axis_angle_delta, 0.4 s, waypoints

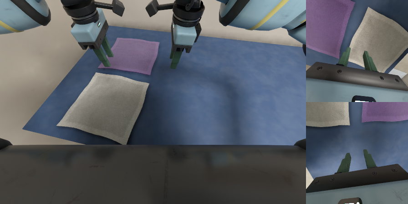R 518 -72 130, 4 6 -100, 100 -4 4, 39. L 528 161 130, 3 -5 -100, -100 4 -3, 39. Base. Head 0 61. Camera 214 0 374, 48 0 -87, 0 -100 0

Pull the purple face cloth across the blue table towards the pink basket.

right position: 6.4 10.8 -8.0; rotation: -0.39 0.04 -0.92 7.3
left position: 9.3 9.9 -7.9; rotation: 0.39 -0.05 -0.92 7.3
base: 0.0 0.0 0.0
